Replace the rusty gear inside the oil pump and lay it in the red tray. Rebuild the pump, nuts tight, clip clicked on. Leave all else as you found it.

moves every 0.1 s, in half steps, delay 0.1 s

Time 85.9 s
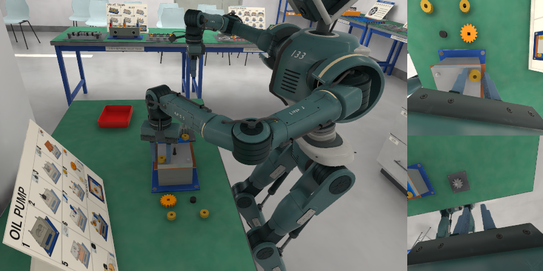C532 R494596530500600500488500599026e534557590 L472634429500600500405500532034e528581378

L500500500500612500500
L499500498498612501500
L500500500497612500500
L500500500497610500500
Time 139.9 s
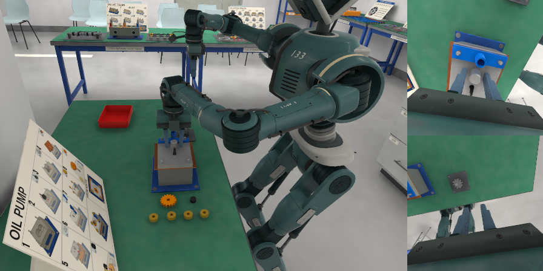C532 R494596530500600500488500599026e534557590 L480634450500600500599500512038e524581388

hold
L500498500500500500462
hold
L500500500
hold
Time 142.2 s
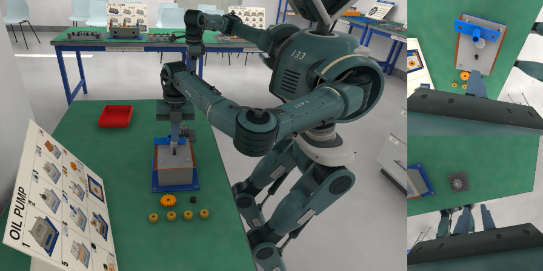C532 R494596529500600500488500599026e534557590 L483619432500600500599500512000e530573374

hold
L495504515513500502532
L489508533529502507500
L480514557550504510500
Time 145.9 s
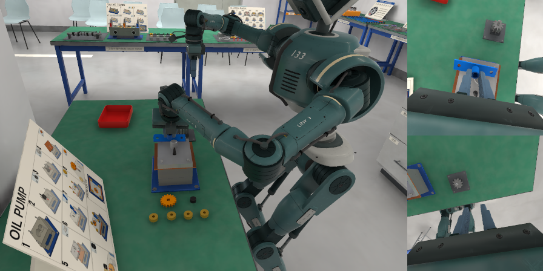C532 R494596530500600500488500599026e534557590 L476622452491586550599504510017e534587372

L494478524490500498500e474472525
L491498545480500496500
L487522561472500495500
L484540574466498495500
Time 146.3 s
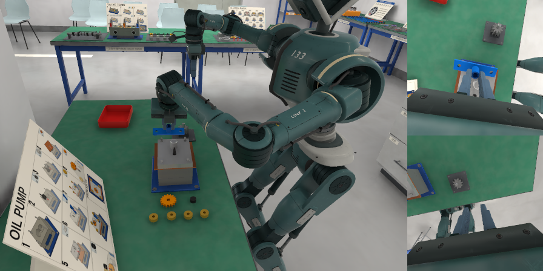C532 R494596530500600500488500599026e534557590 L474623463495593535600502510017e526582383

L484546580464498494500
L484550580464498494500
L483554575465498496500
L485564565471498496500
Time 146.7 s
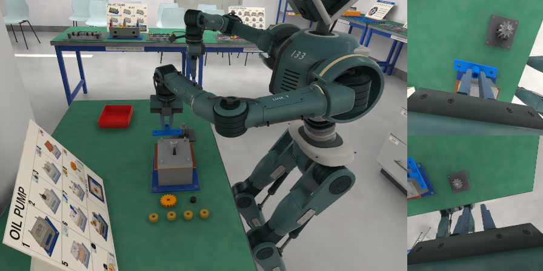C532 R494596530500600500488500599026e534557590 L471634480499600509599500511017e519579412

L488576550476498497500
L493580532485500497500
L498570513
L498554501
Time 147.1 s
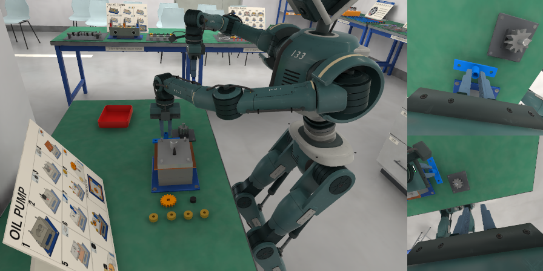C532 R494596530500600500488500599026e534557590 L470650485501600499599499511017e522583432

L499534498
L500518500
hold
hold
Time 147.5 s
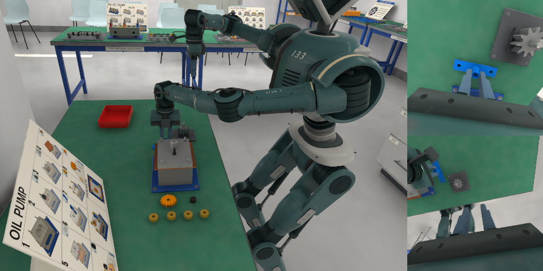C532 R494596530500600500488500599026e534557590 L470652485500600500599500511017e523585434

hold
L500508500500500500521
hold
hold
hold
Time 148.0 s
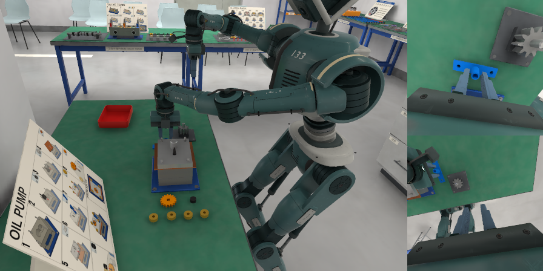C532 R494597530500600500488500599026e534557590 L470653485501600500599499511035e523586434

hold
hold
L499492498
L500476497
L500454494e487474479
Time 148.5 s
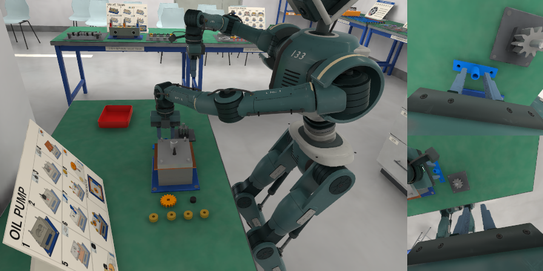C532 R494596530500600500488500599026e534557590 L470651485500600500599500511038e522585433

L502432490
L509420477
L515418456
L518424438
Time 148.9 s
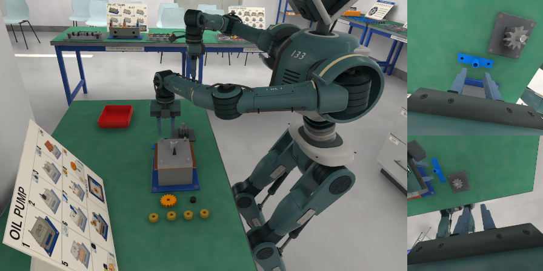C532 R494596530500600500488500599026e534557590 L471637481500600500599500511038e519578421

L521430426
L524436424e503472408
L525438421e508470411
L524448424
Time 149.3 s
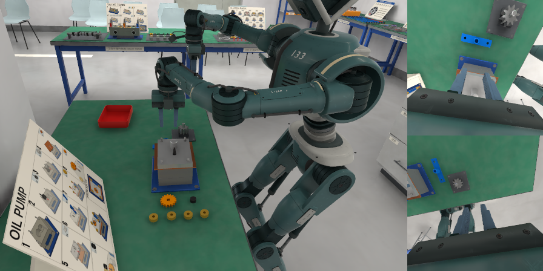C532 R494596530500600500488500599026e534557590 L475622466499600500599501511038e519572402

L523466425
L517498440
L512532458
L507560478
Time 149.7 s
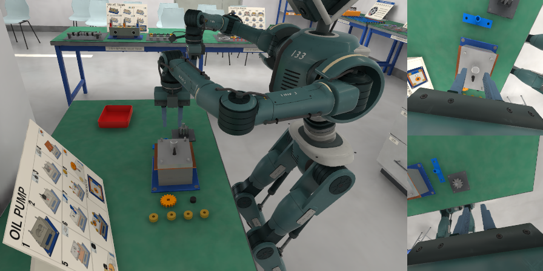C532 R494596529500600500488500599026e534557590 L479618452500600500599500511038e522572389

L503576492
L502570499
L500550500
L498528501
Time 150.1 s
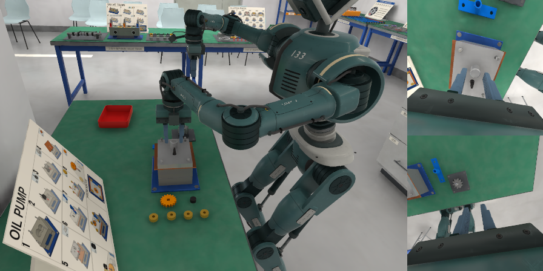C532 R494596530500600500488500599026e534557590 L480633450500600500599500511038e524580388

hold
L500502500
hold
hold
L500500500500500500462
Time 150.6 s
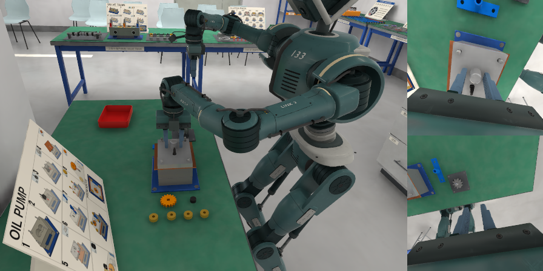C532 R494596530500600500488500599026e534557590 L480634450500600500599500511038e524580388

hold
hold
hold
hold
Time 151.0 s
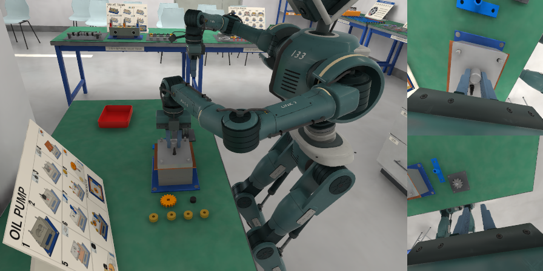C532 R494596530500600500488500599026e534557590 L480634450500600500599500511023e524580388

hold
L499496498
L500486500
L500474500
L498462501
L500458500e494472500
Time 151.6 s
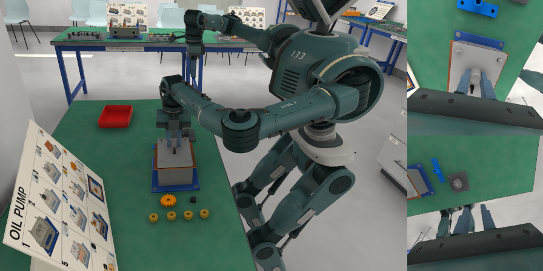C532 R494596530500600500488500599026e534557590 L480631450500600500599500511023e523579388

L500452500
L500452500
L500454500
L502456496
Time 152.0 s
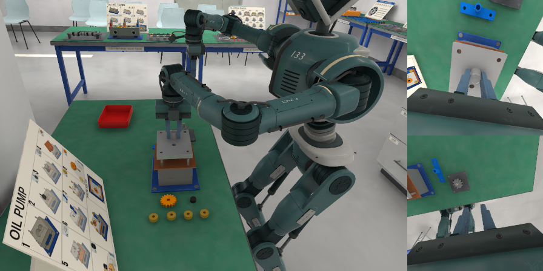C532 R494596530500600500488500599026e534557590 L480623450500600500599500511023e523574388

L501456486
L505468466
L509486445
L513506426
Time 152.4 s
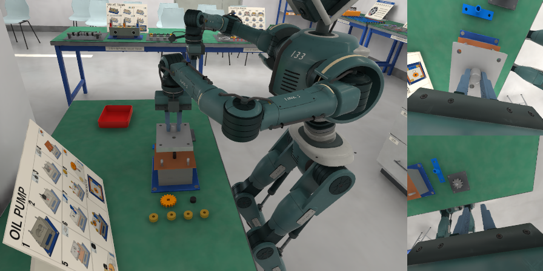C532 R494596530500600500488500599026e534557590 L481616443500600500599500511023e525571382

L516522410
L516530402
L516532399e552506429
L516530399
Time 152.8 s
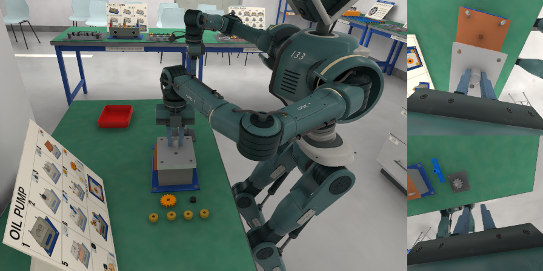C532 R494596529500600500488500599026e534557590 L483622425500600500599500511023e535574366

L516530402
L516530399
L516530399
L516530399
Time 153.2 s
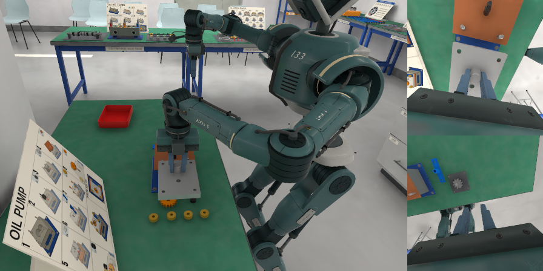C532 R494596529500600500488500599026e534557590 L487631400500600501599500511023e547577354

L518530401
L516532399
L515534400e548496473
L514538412e540498479
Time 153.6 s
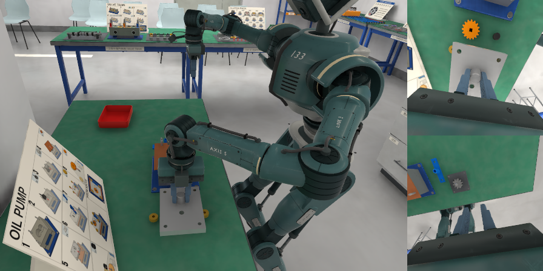C532 R494596529500600500488500599026e534557590 L490638381500600501599500511023e559577347

L512546431e526506488
L508550457e513514497
L503548479e504516502
L500536494e498514504
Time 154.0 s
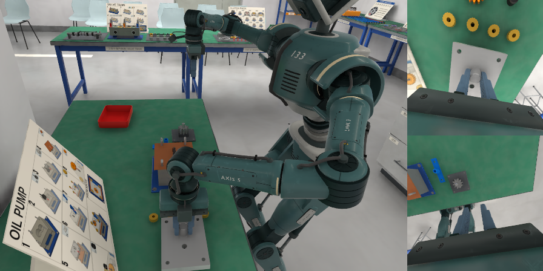C532 R494596529500600500488500599026e534557590 L492649368500600501599500511023e563580346

L501522502e495508504
L500508503e494500502
L500500500
hold
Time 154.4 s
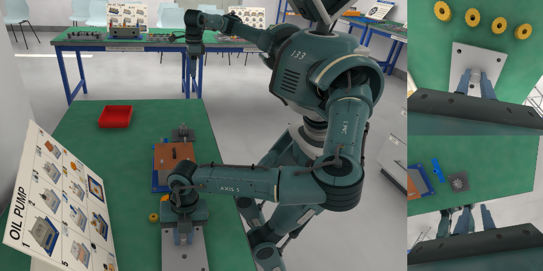C532 R494596529500600500488500599026e534557590 L492655368500600500599500511023e562581346

L502494499498500501500
hold
hold
L500500500500500500510
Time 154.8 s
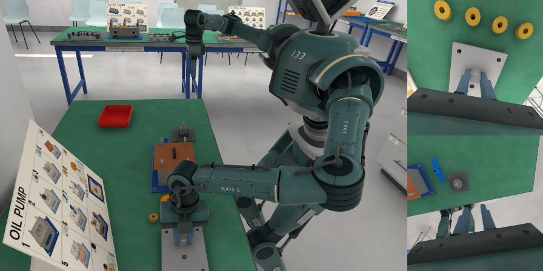C532 R494596529500600500488500599026e534557590 L492654368500600500599500511023e562581346

L500500500500500500509
L501500502
hold
R499502496500506500500 L500494500
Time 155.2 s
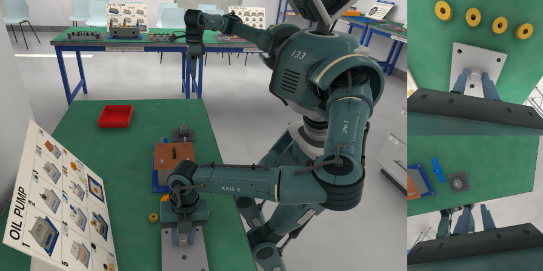C532 R494596530500600500488500599026e534557590 L492654368500600500599500511032e562581346

R498504488500518500500 L500478500
R495510475500536500500 L500454500
R492516460500560500500 L500430503
R489522447500580500500 L506426519498500507500
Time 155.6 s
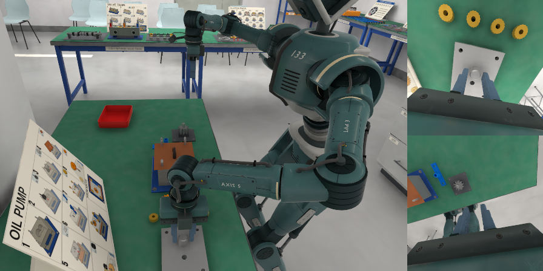C532 R493598526500600500508500600026e530557587 L492647368500600500599500511032e563578345

R486526438500592500500 L513440546497500518500
R485526434500600500500e457494455 L520462572496500529500
R485526434500602500500e457492450 L525484591497500537500
R485526436501598502500 L530496603495500541500
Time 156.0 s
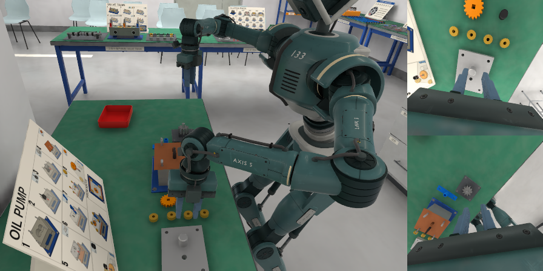C532 R489604510501600500577499564026e521556578 L496636382479598497597521511032e570575342

R488524442500590500500 L530500606495500541500
R489518454498572501500 L530498609497502542500
R492514470498548501500 L530498609497502542500
R497508484500526500500 L530498606494500542500e452550530
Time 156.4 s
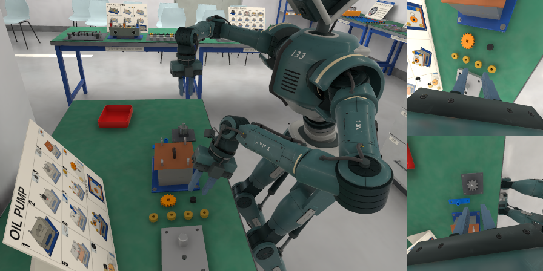C532 R487608501501600500598499519026e515557570 L502635402453588494588547509032e569581344

R499502493500510500500 L529496604494500542500e438562545
L528496607495500546500e432582566
L526498607495500549500e434596586
L518502601493500556500e435592600
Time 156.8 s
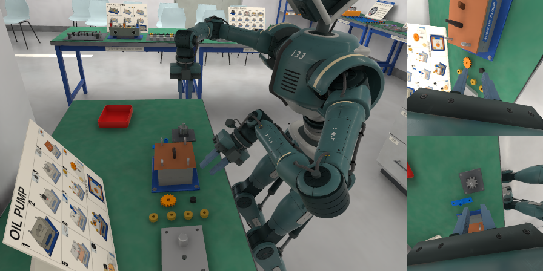C532 R487609499501600500599499512026e514557569 L509635428424564491564577506032e555598358

L509508590493500566500e451582605
L497514579491500573500e475578597
L477520562491500573500e510574576
L464520541494502563500e530562548
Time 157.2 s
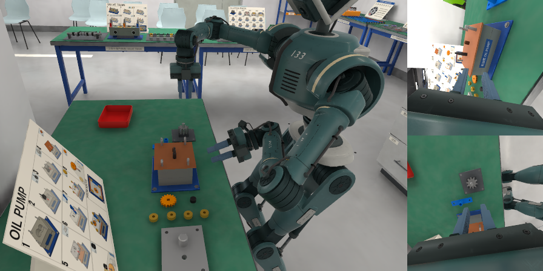C532 R487609500501600500599499512026e514557569 L508638445402517488517598502032e549616378

L463512516496502535500e530536517
L469504500498502513500e520516499
L482500497e509502495
L493500498e503500497
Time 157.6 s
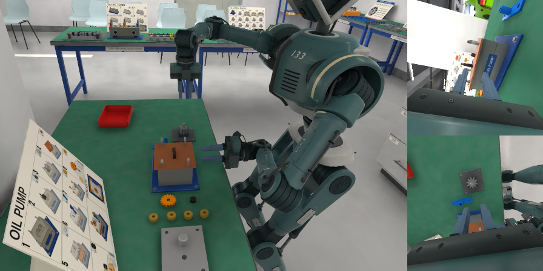C532 R487609500501600500599499512026e514558569 L503640447401501488501600500032e554621380

hold
hold
L490498498500500500492
L479498497
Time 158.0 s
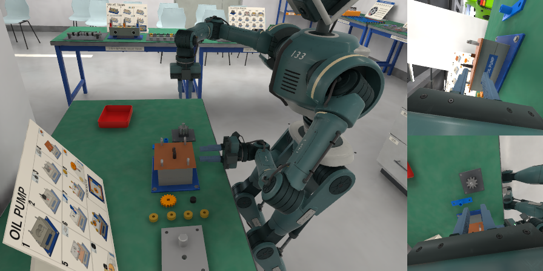C532 R487609500501600500599499512026e514558569 L502640447401501489501600500032e554621380

L471500496500498503500
L471500496
L472500498
L476500497
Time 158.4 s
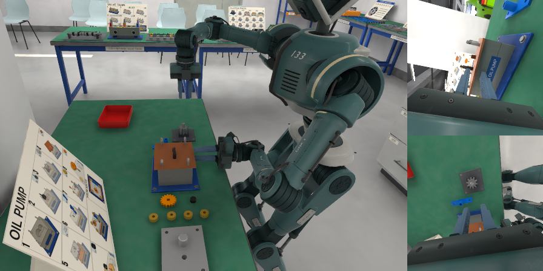C532 R487609500501600500599499512026e514558569 L496640447401500488500600500024e552620380

L486500499
L493500498
hold
hold
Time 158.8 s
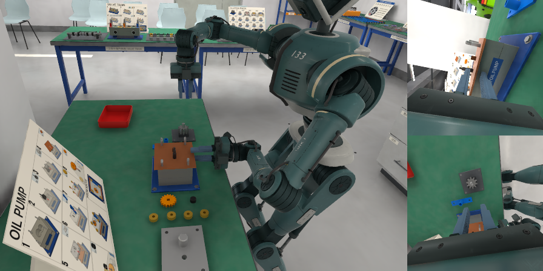C532 R487609500500600500599500512026e514558569 L494640446401500488500600500024e552619380

L493500498500500500476
hold
hold
hold
hold
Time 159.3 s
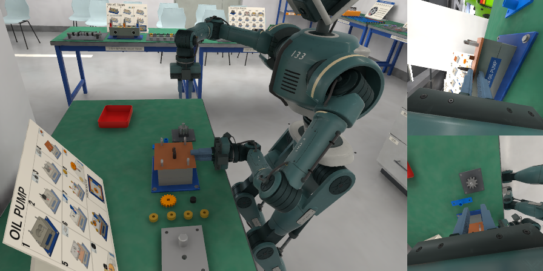C532 R487609500501600500599499512026e514558569 L494640446401501488501600500004e552619380

hold
L496496498
L499488498
L500478500
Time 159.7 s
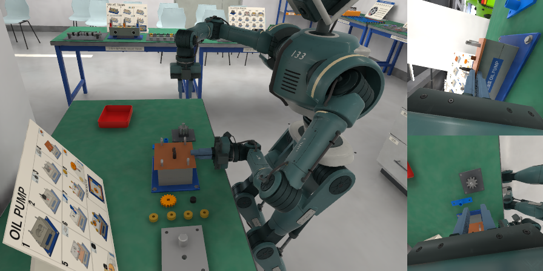C532 R487609500501600500599499512026e514558569 L494639446401502488502600500004e552619380

L500466500e489486496
L500456500e486484496
L500446500
L499446498
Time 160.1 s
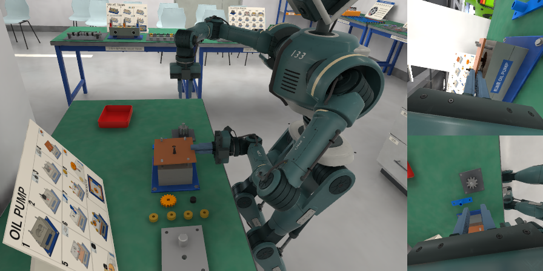C532 R487609500501600500599499512026e514557569 L494632446401503488503600500004e550616379

L500448494
R500500494 L505462478
R497502481 L506474455
R495504457 L508486430e525466437
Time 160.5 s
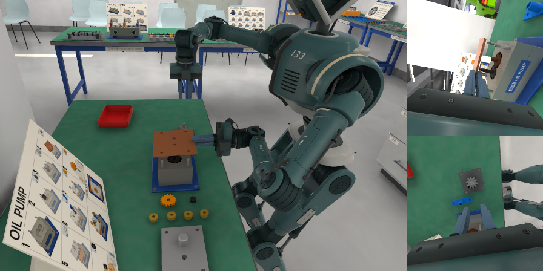C532 R486609498501600500599499512026e513558567 L495624441401502488502600500004e551613373

R493506430 L511490414e536456425
R493508414 L511494409e549454424
R490510406 L512496406e558452427
R489510404 L513496405500498506500e561448432
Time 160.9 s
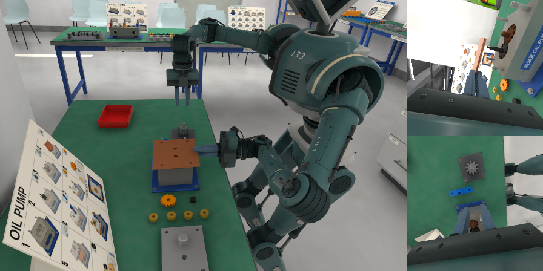C532 R484611480501600500599499512026e506558552 L497623422401502488502600500004e561602356

R489510404 L514496406e564444440
R490514406 L514496412500498506500e565448450
R490518406 L511496420e558452461
R492530417 L508496438
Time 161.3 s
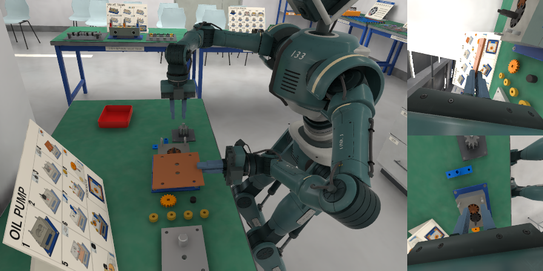C532 R482614460501600501599499512026e503559531 L500623403401501488501600500004e575590344

R494548434 L505494459
R495554457 L503496479
R497542481 L501496492
R499526498
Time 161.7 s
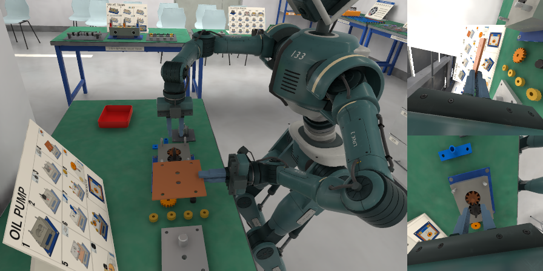C532 R480624449501600501599499512026e503564520 L501623397401501488501600500004e580587342

R500512503
hold
L501496502500500506500
hold
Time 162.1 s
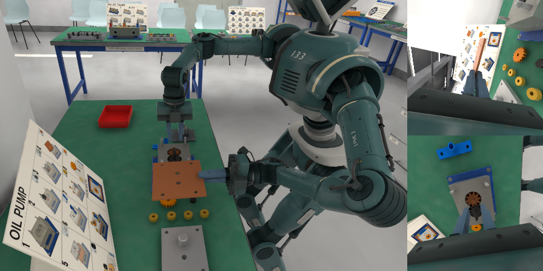C532 R480625450501600500599499512026e503565521 L501623397401500488500600500004e579587342

L500496500
L500496500498500504500
R501500502
R498510501
R497524503
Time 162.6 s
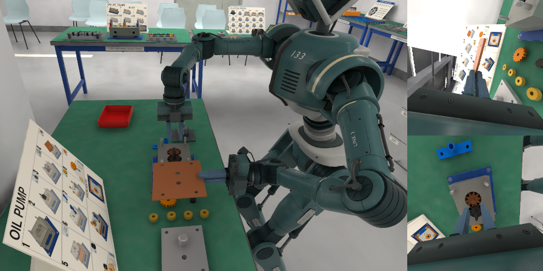C532 R480627450501600500599499512026e503566521 L501623397401500488500600499004e579587342

R495544504
R495556504
R497550503
R498530501
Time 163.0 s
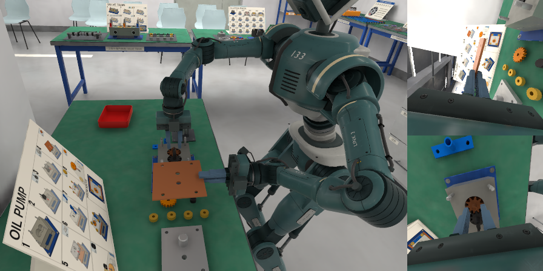C532 R479636450501600500599499512026e503571520 L501623397401500488501600499004e579587342

R501514502
hold
hold
R500500500
R500500500498500501474
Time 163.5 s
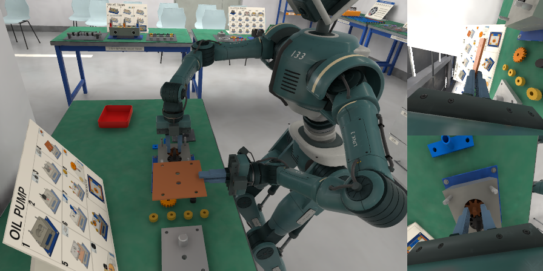C532 R479638451501600500599499512026e503572520 L501623397401500488500600499004e579587342

hold
hold
hold
hold
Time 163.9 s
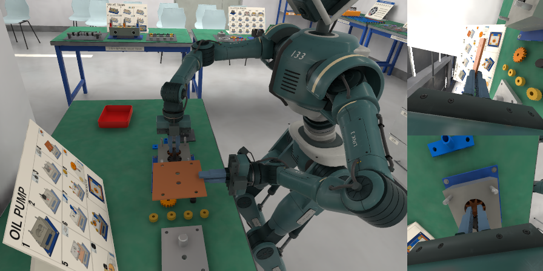C532 R479638451500600500599500512011e503572521 L501623397401500488500600499004e579587342

hold
R500498500
R500486500
R500472500
R500458500 L500494500
R500450500
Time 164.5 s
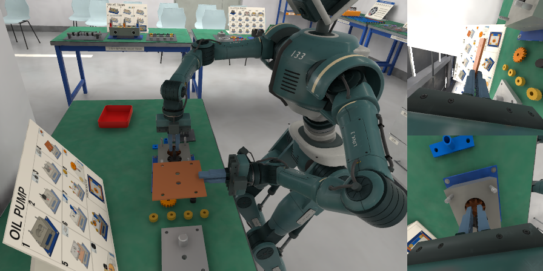C532 R479635451500600500599500512011e503570521 L501623397401500488501600499004e579587342

R498442501
R497440505501500502500
R486446520501500504500
R468456540501500507500
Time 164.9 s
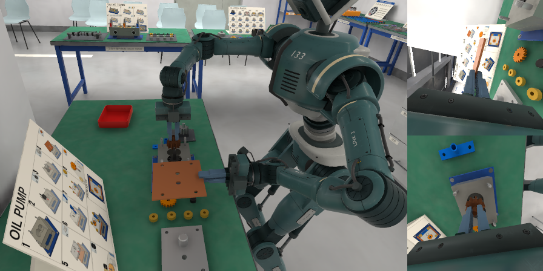C532 R478623451499600500599501512011e503563523 L501623397401500488500600499004e579587342

R452478564501500510500
R441500579500500513500
R435510587502502514500
R433514588502500514500
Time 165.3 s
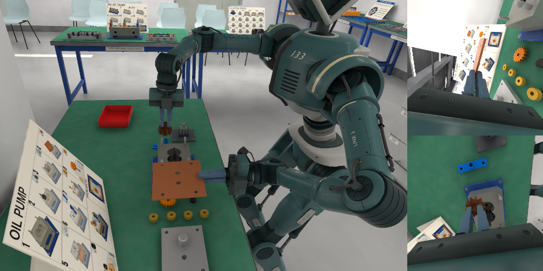C532 R467620466491600501599509512011e503562536 L501623397401500488500600499004e579587342

R434514586500500516500e508496559
R435514587500500516500
R435510587500500516500
R435512587502500514500
